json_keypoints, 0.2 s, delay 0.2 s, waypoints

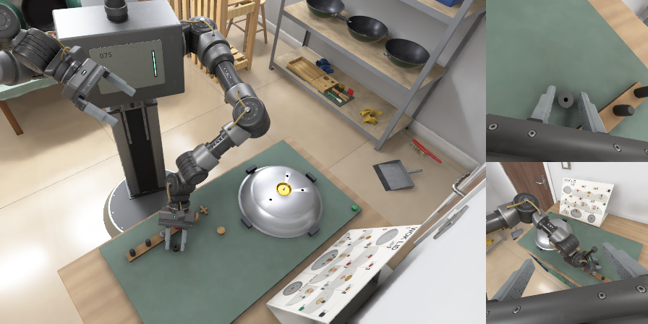R 400 -66 1321, 46 69 -56, 85 -53 4, 110. L 600 -12 878, 58 -29 -76, -45 -89 0, 38. Base. Camera 1082 -99 1904, -55 33 -77, 40 91 10
{"right": {"points": [344.4, -149.0, 1387.7, 344.7, -31.6, 1318.1, 454.8, -100.5, 1323.8]}, "left": {"points": [530.2, 23.4, 969.3, 586.6, -37.5, 877.9, 612.7, 13.7, 878.0]}, "base": [0.0, 0.0, 0.000]}

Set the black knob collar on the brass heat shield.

{"right": {"points": [344.0, -148.5, 1387.8, 344.3, -31.1, 1318.1, 454.5, -100.0, 1324.0]}, "left": {"points": [529.7, 23.9, 969.2, 587.6, -34.4, 878.0, 610.8, 11.6, 877.9]}, "base": [0.0, 0.0, -0.001]}
